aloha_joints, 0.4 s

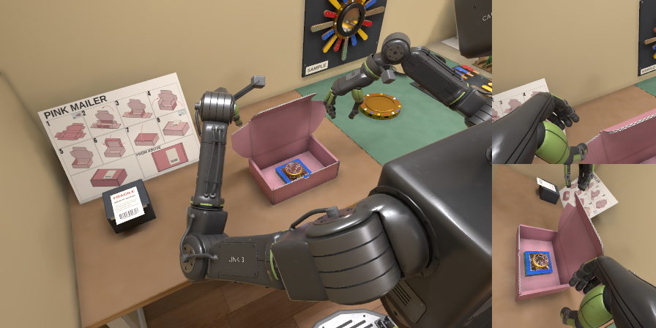R joints 50 35 -34 99 68 -85 -10, 512 -145 191, -3 2 -100, 61 79 0, 36, tips 15 22 124, 21 72 125, 4 72 125, -12 73 122, -28 75 110. L joints 42 30 -20 109 37 -79 40, 577 164 259, 24 -39 -89, -97 -5 -24, 36, tips 15 -22 124, 21 -72 126, 4 -73 125, -12 -73 121, -27 -75 109. Torso joints 428. Base. Camera -115 400 786, 67 -25 -70, -41 -91 -8
[0.731, 0.516, -0.345, 1.898, 0.654, -1.378, 0.704, 0.37, 0.015, -0.022, 0.124, 0.021, -0.072, 0.126, 0.004, -0.073, 0.125, -0.012, -0.073, 0.121, -0.027, -0.075, 0.109, 0.869, 0.607, -0.593, 1.736, 1.181, -1.477, -0.175, 0.37, 0.015, 0.022, 0.124, 0.021, 0.072, 0.125, 0.004, 0.072, 0.125, -0.012, 0.073, 0.122, -0.028, 0.075, 0.110, 0.428, 0.000, 0.000, 0.000]

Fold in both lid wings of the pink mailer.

[0.866, 0.504, -0.294, 1.515, 0.988, -1.493, 0.542, 0.37, 0.015, -0.021, 0.124, 0.021, -0.072, 0.126, 0.004, -0.073, 0.125, -0.012, -0.073, 0.121, -0.027, -0.075, 0.109, 0.927, 0.579, -0.464, 1.592, 1.106, -1.492, 0.353, 0.37, 0.015, 0.021, 0.124, 0.021, 0.073, 0.125, 0.004, 0.072, 0.125, -0.012, 0.073, 0.122, -0.028, 0.075, 0.110, 0.427, 0.000, 0.000, 0.000]
